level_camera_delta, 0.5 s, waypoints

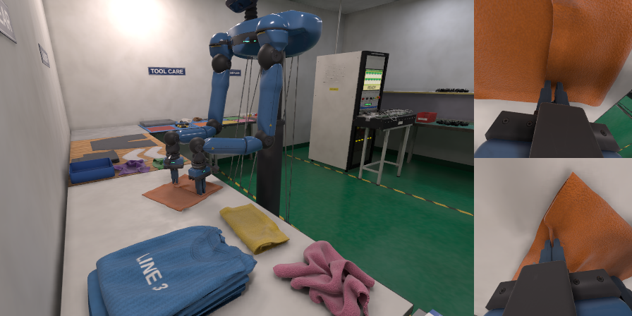R -323 475 1156, 0 100 -1, 99 0 13, 5. L -172 478 1032, 1 100 6, 61 -5 79, 11. Base. Camera 1278, 0 29 96, 100 1 0

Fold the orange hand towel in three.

R524502526500529500502 L487502491495529501501 B500500500
